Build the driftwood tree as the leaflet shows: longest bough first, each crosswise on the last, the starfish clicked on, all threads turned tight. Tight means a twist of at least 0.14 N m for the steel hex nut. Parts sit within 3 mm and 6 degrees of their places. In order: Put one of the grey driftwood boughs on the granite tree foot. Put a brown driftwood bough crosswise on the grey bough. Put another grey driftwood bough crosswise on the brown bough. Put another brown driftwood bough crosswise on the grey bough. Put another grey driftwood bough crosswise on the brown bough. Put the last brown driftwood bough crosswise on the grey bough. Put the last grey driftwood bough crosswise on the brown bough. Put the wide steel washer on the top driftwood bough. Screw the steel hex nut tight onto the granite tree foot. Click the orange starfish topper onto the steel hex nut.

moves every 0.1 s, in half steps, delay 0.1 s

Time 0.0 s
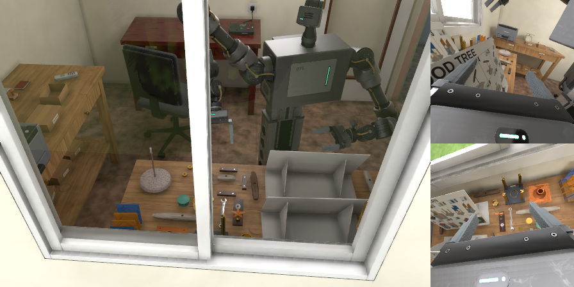C539 R501735533509573433400510498110e479633614 L614766577401507489489501599110e718782632

hold
B497500500
B490500500
B480500500
B470500500
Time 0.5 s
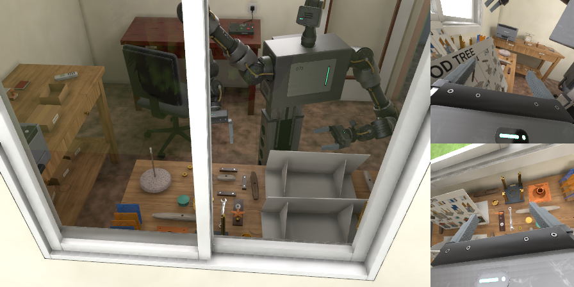C539 R501736536509574433400510498110e479633618 L613766580401507489489500599110e717782635

B460500500
B451500500
B444500500
B438500500
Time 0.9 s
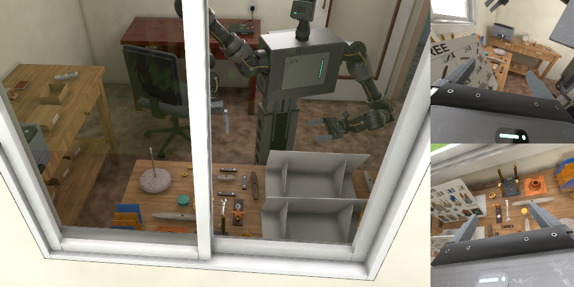C539 R497736553509573433400510498110e476633631 L609766597401507489489501599110e714782648

B434500500
B431500500
B429500500
B429500500
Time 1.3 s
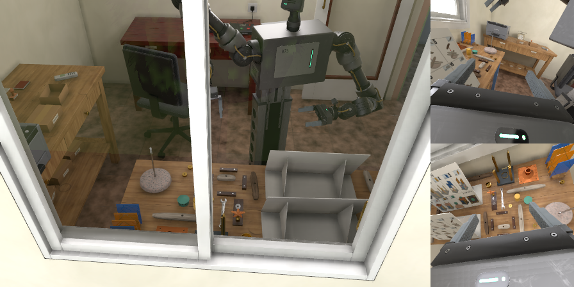C539 R489735584509573432400510498110e468633664 L602765628401507489489501599110e706782682

B430500500
B434500500
B439500500
B444500500
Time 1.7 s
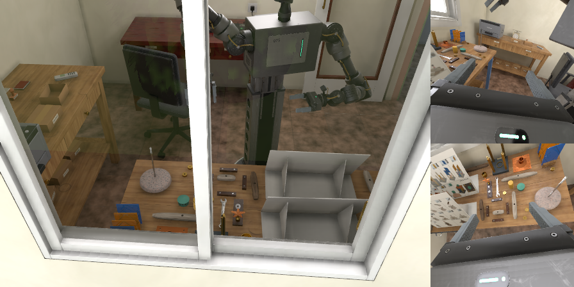C539 R483735611509573432400510498110e461633691 L595765655401507488489501599110e700782709

B453500500
B462500500
B471500500
B481500500
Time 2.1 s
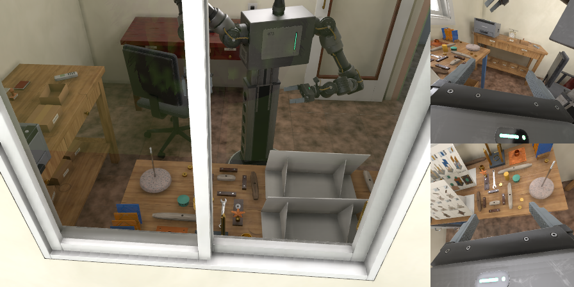C539 R479735628509573432400510498110e457633708 L591765672401507488488501599110e696782726

B492500500
hold
hold
hold
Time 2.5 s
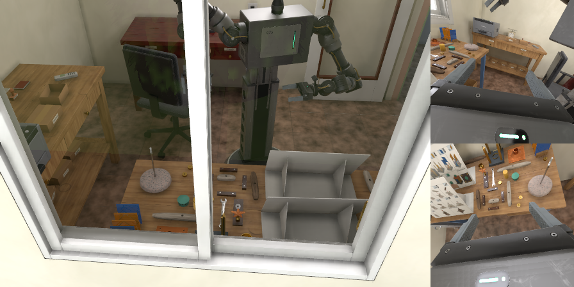C539 R479736629509573433400510498110e457633710 L591766673401507488488501599110e696782728

hold
hold
R501496502 L501496502
R501486497e500486500 L501486497e500486500
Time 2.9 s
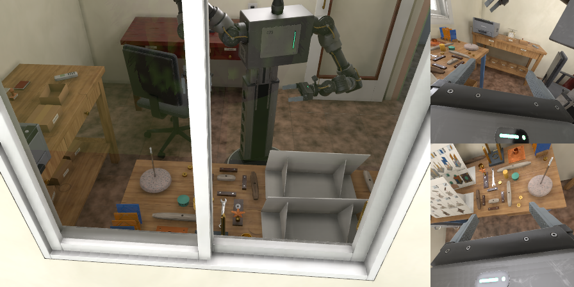C539 R479735630509573432400510498110e457633710 L591765674401507489489501599110e696782728

R501470497e499470498 L501470497e500470500
R500454500e501456502 L500454500e500456500
R499444503e508448508 L499444503e502452495
R499446503e505450507 L499446503e500452496
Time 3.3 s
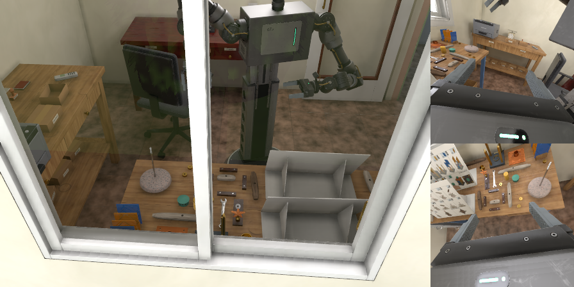C539 R479727629509573433401510498110e458625711 L591757673401507489489501599110e696774727

R500450500e503452503 L500452500e499454498
R502454499e500454500 L502454499e500454500
R499456498e500454500 L501454497e500454500
R500456500e499456498 L500456500e500454500
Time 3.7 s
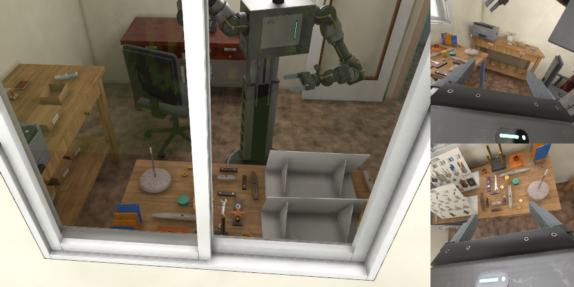C539 R479718629509573433400510498110e458615711 L591748673401507489489501599110e696765727

R498456501e497456499 L500456500e499456503
R501464502e493462494 L501464502e498458505
R500478500e490474491 L500478500e499468507
hold
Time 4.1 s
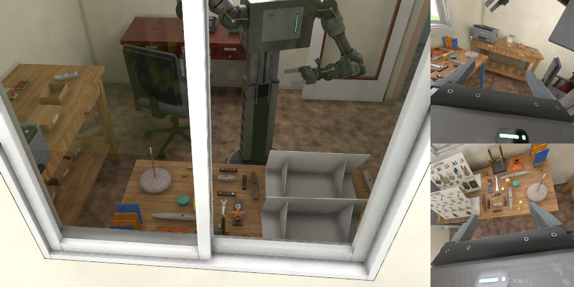C539 R479710629509573432400510498110e457608710 L591741674401507489489501599110e696757727

hold
hold
hold
L501498502
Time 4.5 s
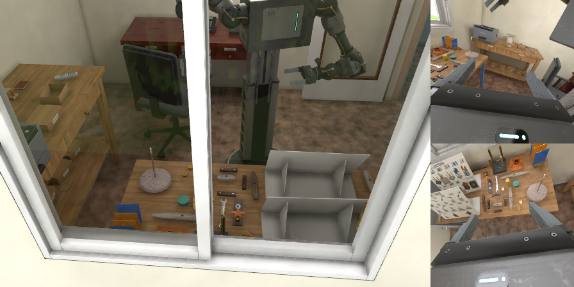C539 R479711629509573433400510498110e457608710 L591741673401507489489501599110e696757728

L502502499502498499497
L507512486504494494500
L513526470508488488491
L521542452511480480500
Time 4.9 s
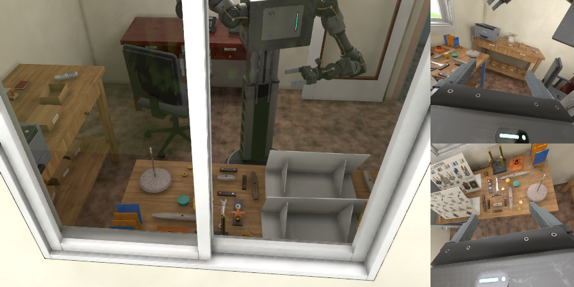C539 R479711629509573433400510498110e457608710 L592743671402511485485499599101e696756727

L526552443516476476495
L530554439517474473500
L531554441517474473494
L530556439515474474500
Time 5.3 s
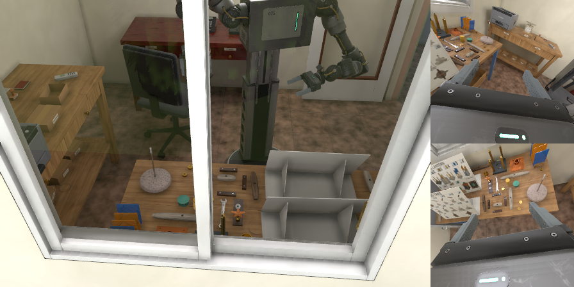C539 R479710629509573433400510498110e457608710 L598754659409530471468493594090e697754724

L530556439515474474495
L531556441517474473500
L531556441517474473494
L531554441517474473500
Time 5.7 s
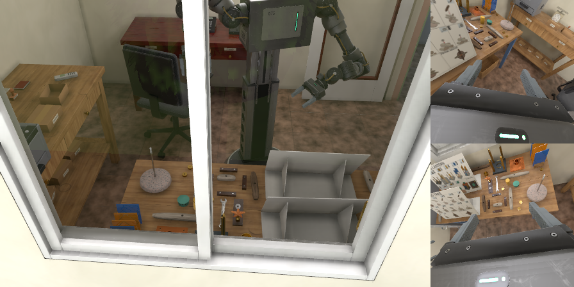C539 R479710629509573433400510498110e457608710 L604765647422548460450490586079e696753717

L534554442517474473494
L535552444517474473500
L535554444517474473495
L535554444515472474500
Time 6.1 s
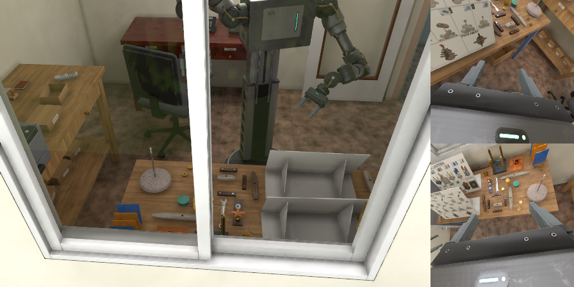C539 R479710629509573433400510498110e457608710 L609774637437564455436491576068e694751711

L533554445515474474495
L533552446517474473500
L532548447515476474497e462486447
L526540458512480477500e465490459
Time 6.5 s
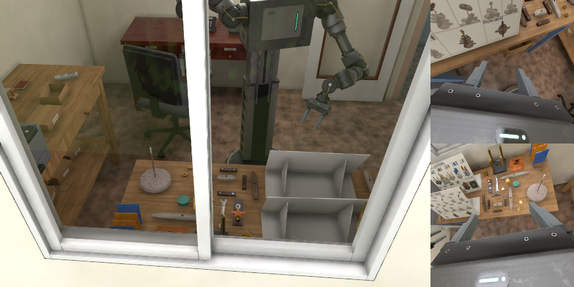C539 R479710629509573433400510498110e457608710 L616785626458578454422496563060e689748701

L518528471508486483500
L512514486505492491500
hold
hold
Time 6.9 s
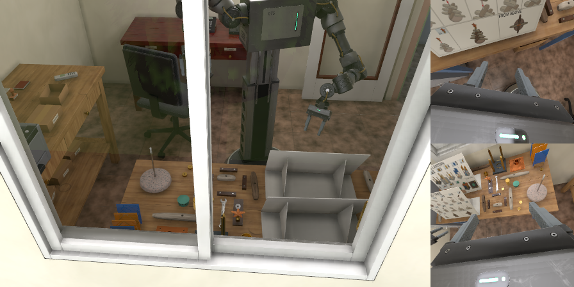C539 R479711629509573433400510498110e457608710 L619790621470584455417500556060e684746695

hold
hold
Le510490493
Le527470482
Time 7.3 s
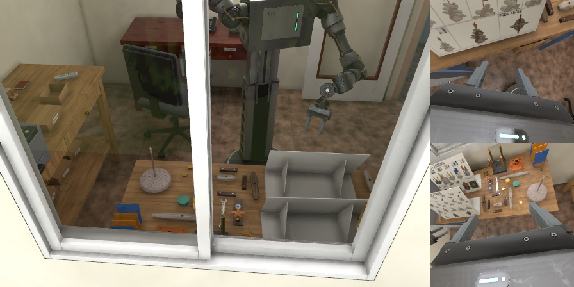C539 R479710629509573433400510498110e457608710 L619790621470584455417500556060e684746695

Le536452473
L500498500e537444471
Le535442470
Le530442469
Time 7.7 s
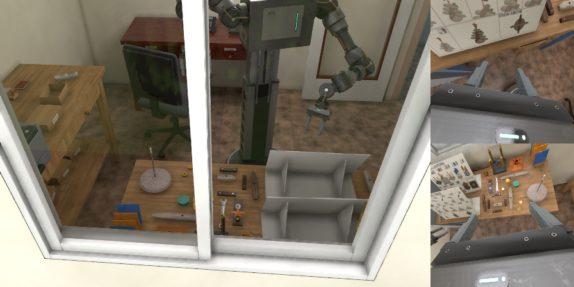C539 R479710629509573433400510498110e457608710 L619790621470584455417500556060e691736689

Le525440467
Le521438467
Le514438468
Le510436467
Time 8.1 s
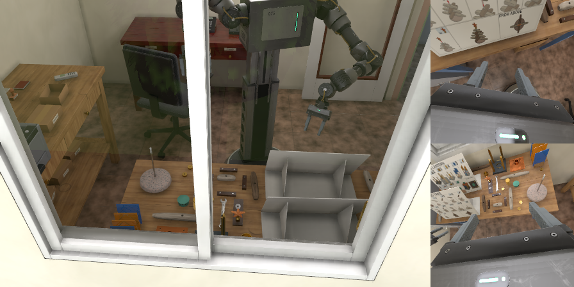C539 R479710629509573433400510498110e457608710 L619790621470584455417500556060e695724682

Le505436467
Le502450475
L500500500
hold
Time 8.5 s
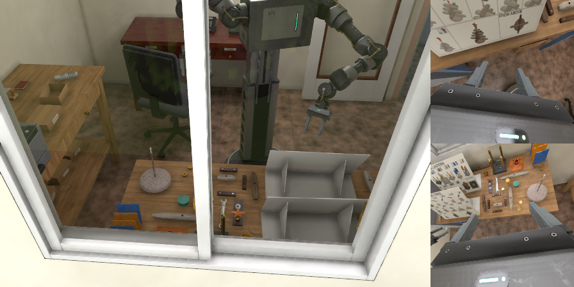C539 R479710629509573433400510498110e457608710 L619790621470584455417500556060e696715678

hold
hold
B500500498
B500500491
B500500478
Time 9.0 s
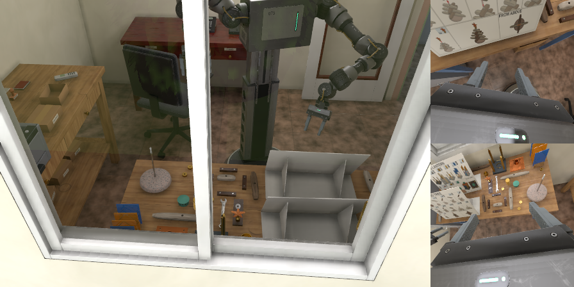C539 R478710630508573433400510499110e456608711 L618790620469584455418500557060e695715677

R496500502 B500500464
L496498500 B500500451
R496500504 B500500440
B500500432
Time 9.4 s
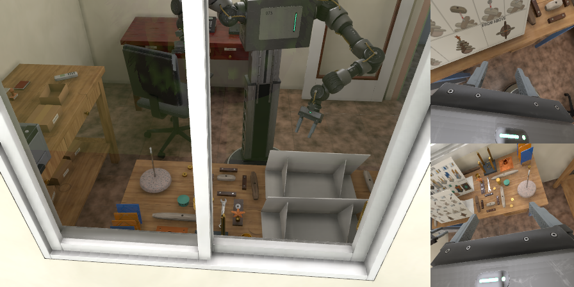C539 R465710642501573432401510509110e453608721 L604790617464584459424500565060e688715667

L498500501 B500500426
B500500422
R501498502 B500500421
R498500501 B500500424
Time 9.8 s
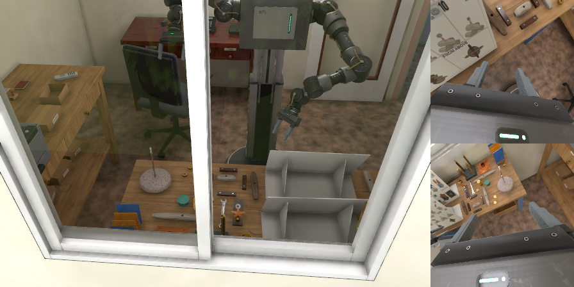C539 R444710669486573433405510530110e450608748 L573790614456584467440500580060e668715645

R499500501 B500500429
B500500436
B500500445
R504498498 B500500457
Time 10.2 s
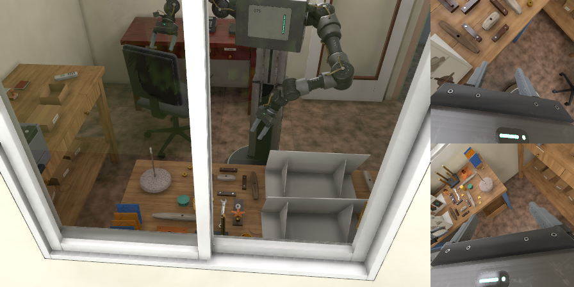C539 R429711700472573438414510550110e453608780 L544790619451584477459500591060e639715627

B500500471
L504500498 B500500485
R503500495 L506500499 B503500495
B510500497
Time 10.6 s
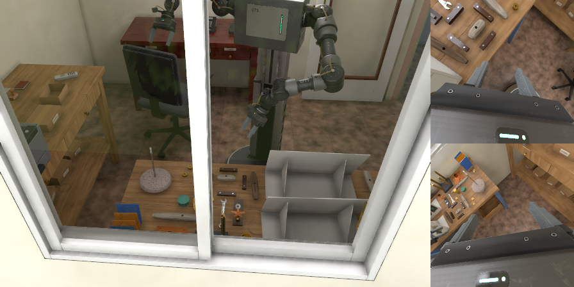C539 R426710708469573440417510555110e455608787 L536790621449584480464500593060e632715623

B521500494
B532500490
L495504492 B541499487
B550499483
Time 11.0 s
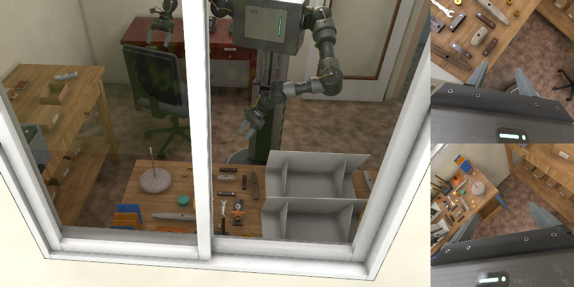C539 R423710703467573440418510557110e452608781 L531789613449584481466500594060e627715615

B557499482
B564499481
B568499478
R498500499 L498502499 B570499477
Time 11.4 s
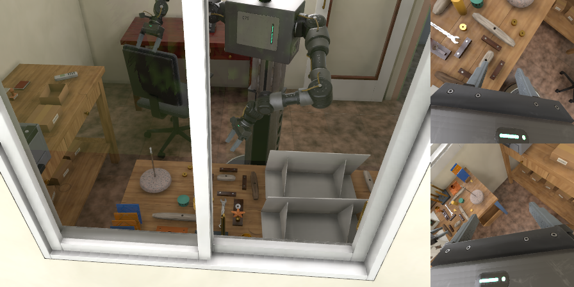C539 R408710686463573442422510562110e442608762 L511790590448584484472500596060e606714584

B570498477
B569498477
B567499479
B563499482
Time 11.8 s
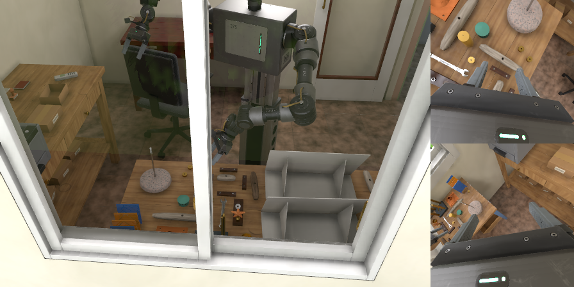C539 R392711671460573445426510567110e432608745 L488790568447584488478500598060e583715556

B557499481
R503500499 B549499483
B541499488
B532500491
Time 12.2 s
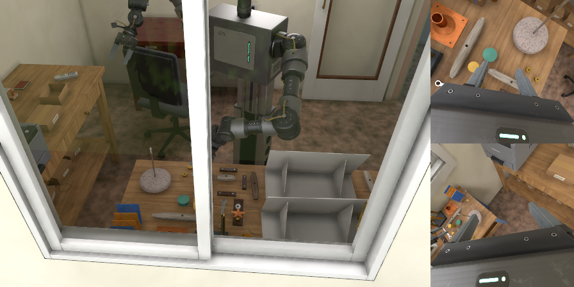C539 R380711660457574447430510570110e423608732 L470790552446584491483500599060e565715536

B522500494
R505496504 B511500496
hold
hold
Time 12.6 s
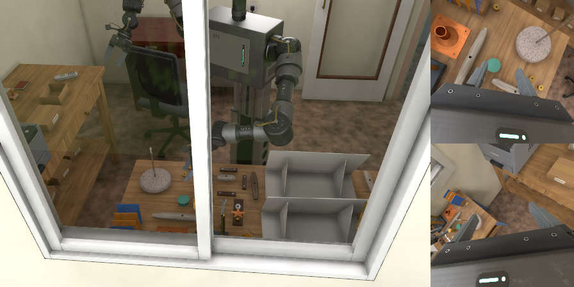C539 R376711656457574448431510571110e421608728 L466790548446584492484500599060e560715531

hold
hold
hold
hold
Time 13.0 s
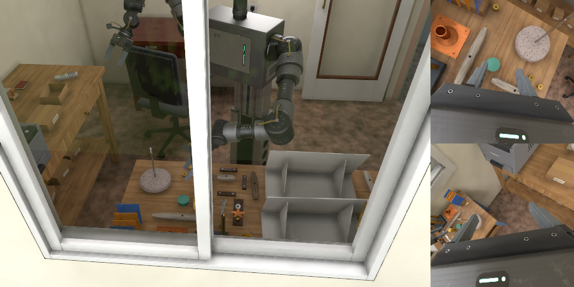C539 R377710657457573448431510571110e421608728 L466790549446584491484500599060e560715531

L501500498
hold
hold
hold
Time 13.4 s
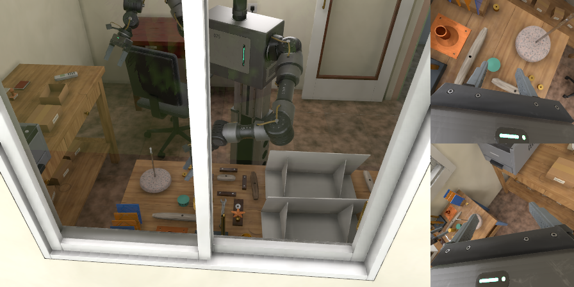C539 R377710657457573448431510571110e421608728 L466790549446584491484500599060e560715531

L503502473500506500497
L507506445500514500492
L512518417500520500500
L517532406500524500492
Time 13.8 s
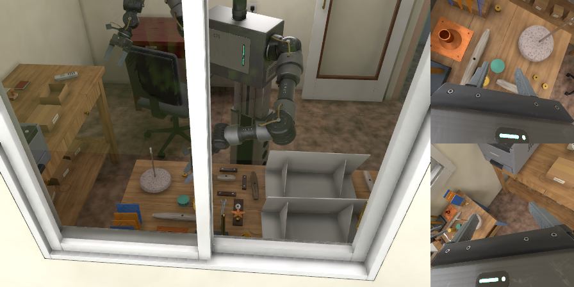C539 R377711657457573448431510571110e421608728 L467792540446584496492500600052e563713530

L516546402500524500500
L514556407500520500500
L510554429500514500500
L507542451499510502500
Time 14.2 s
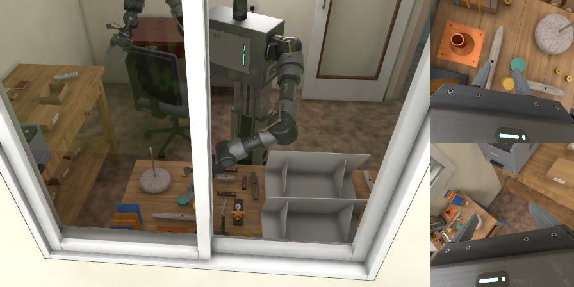C539 R377710657457573448431510571110e421608728 L470802522446584504506500600048e562714531

L505522474
L503508491500502500497
L502500501500500500497
hold
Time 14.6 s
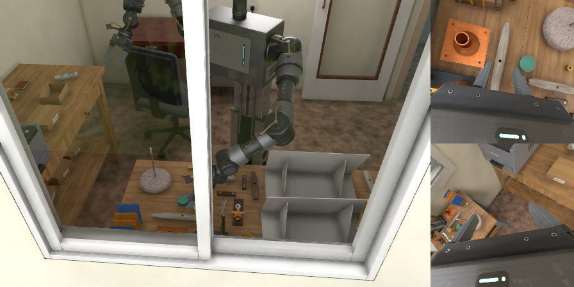C539 R377710657457573448431510571110e421608728 L470804519446584505509500600045e560715532

hold
hold
hold
hold
L500520500
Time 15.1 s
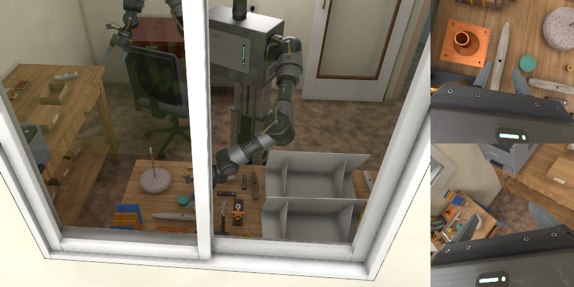C539 R377710657457573448431510571110e421608728 L470804519445584505509500600045e561715532

L499540497
L499554497
L498552495500502500500
L500552500
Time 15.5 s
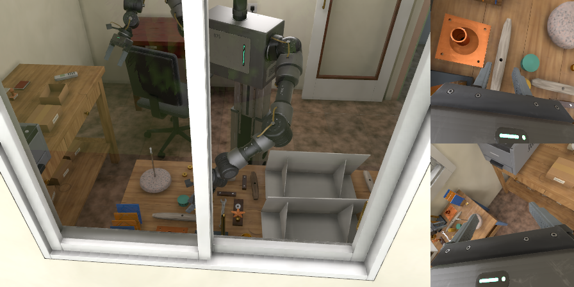C539 R377710657457573448431510571110e421608728 L470812519446584505509500600045e557721535

L501548498
L503546499
L499542497
L500540500
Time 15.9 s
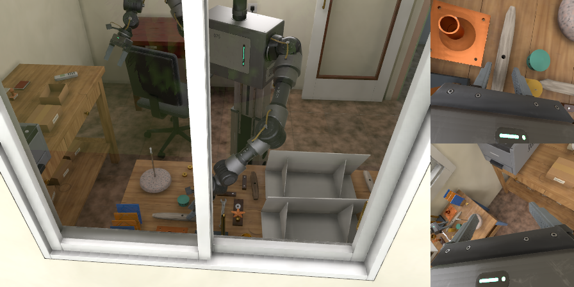C539 R377710657457573448431510571110e421608728 L470822518446584506510500600045e552726539

L500534500
L500522500
L500508500
hold
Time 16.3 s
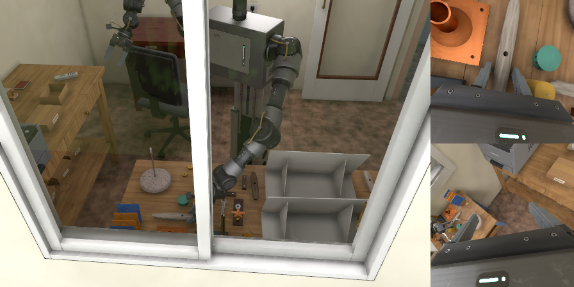C539 R377710657457573448431510571110e421608728 L470828518446584506510500600045e549729542

L503498499498498499460
L500500500498498499460
L500500500500500500460
L500500500500500500460
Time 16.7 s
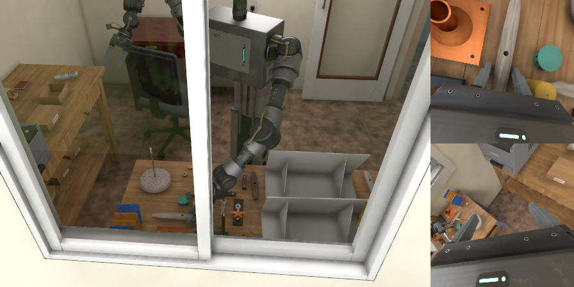C539 R377710657457573448431510571110e421608728 L470827518446584504509500600035e549729542

L500500500500500500469
hold
hold
hold
L499474502
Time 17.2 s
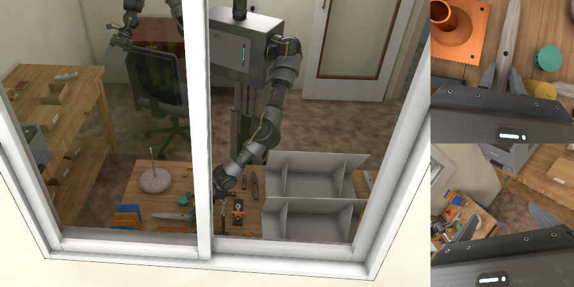C539 R377710657457573448431510571110e421608728 L470828518446584505509500600030e549729542

L498448506
L492422510
L491416520
L484402528
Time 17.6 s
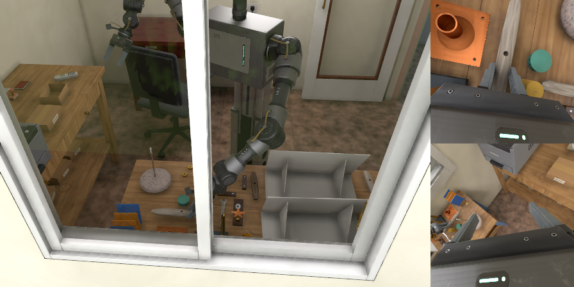C539 R377711657457573448431510571110e421608728 L470819519446584504509501600030e554724537

L479396535
L475394540
L477394541
L478390539
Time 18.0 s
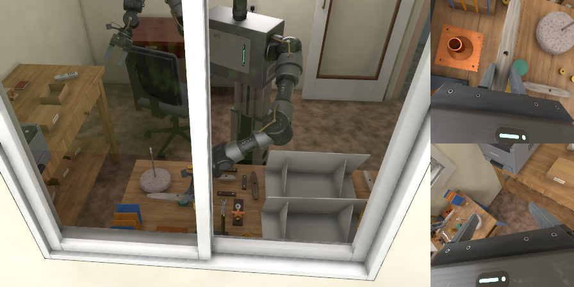C539 R377710657457573448431510571110e421608728 L465797527446584504509501600030e559711530

L478390539
L475392540
L474392542
L474396544
